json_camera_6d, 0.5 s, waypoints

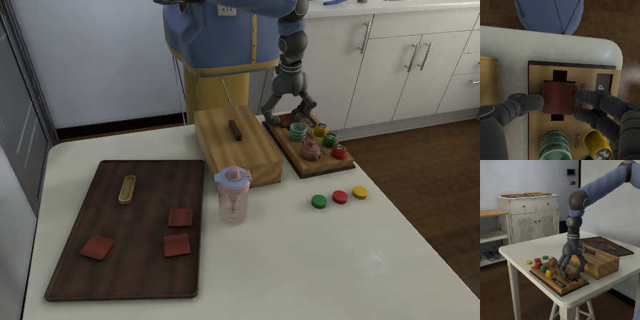R 150 -129 1123, 3 71 70, 95 -24 20, 45, tips 0 -36 160, 15 32 160, -15 32 160. Camera 636, 3 -78 -62
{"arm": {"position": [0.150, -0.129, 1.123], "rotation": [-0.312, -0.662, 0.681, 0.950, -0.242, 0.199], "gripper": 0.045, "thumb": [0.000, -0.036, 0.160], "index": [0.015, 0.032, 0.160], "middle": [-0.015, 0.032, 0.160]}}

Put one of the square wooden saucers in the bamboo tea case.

{"arm": {"position": [0.150, -0.123, 1.129], "rotation": [-0.312, -0.601, 0.736, 0.950, -0.182, 0.255], "gripper": 0.030, "thumb": [0.000, -0.031, 0.158], "index": [0.015, 0.029, 0.159], "middle": [-0.015, 0.029, 0.159]}}
